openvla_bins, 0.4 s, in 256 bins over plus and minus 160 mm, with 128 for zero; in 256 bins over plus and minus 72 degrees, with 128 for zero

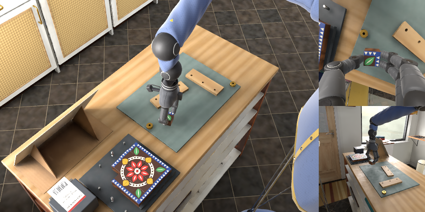R 33 36 1369, -2 61 79, 32 -75 58, 39, tips 0 -31 176, 15 30 178, -15 30 178. Base. Camera 1189, 1 -61 -79

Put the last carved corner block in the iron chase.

91 147 96 128 113 108 40 128 127 128 128 129 128 128 129 128 128 128 128
